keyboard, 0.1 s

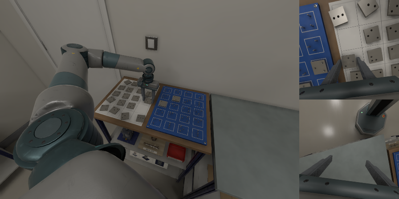R 570 327 16, 0 100 0, -72 0 69, 128. L -10 565 569, 0 100 0, -93 0 36, 58. Base. Head 44 44. Camera 578, 0 70 71, 100 0 0

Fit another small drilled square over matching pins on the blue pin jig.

L> x18
